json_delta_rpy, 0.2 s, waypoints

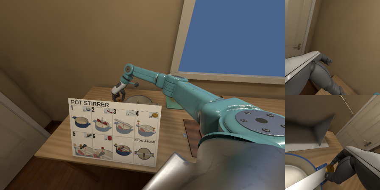R 592 -249 94, 0 1 -100, 29 96 1, 13, tips 15 28 124, 15 66 125, 7 45 62. L 531 160 523, 18 -88 -45, -98 -18 -3, 96, tips 15 12 123, 21 -106 124, 4 -106 125. Base. Head -40 40. Camera 116 -55 554, 59 -49 -64, -64 -76 0

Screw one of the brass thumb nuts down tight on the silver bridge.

{"right": {"position": {"x": 0.7, "y": -0.8, "z": -1.0}, "rotation": {"roll": -0.4, "pitch": 0.3, "yaw": -8.0}, "grip": 0.00, "thumb": {"thumb_x": 1.0, "thumb_y": 11.7, "thumb_z": -2.9}, "index": {"index_x": 0.9, "index_y": -10.3, "index_z": -2.5}, "middle": {"middle_x": 0.0, "middle_y": 0.0, "middle_z": -0.1}}, "left": {"position": {"x": -0.3, "y": -0.4, "z": -0.1}, "rotation": {"roll": -0.1, "pitch": 0.1, "yaw": 0.1}}, "base": {"forward": -0.4, "left": -0.1, "turn_left": 0.0}, "head": {"pan": 0.1, "tilt": -0.2}}
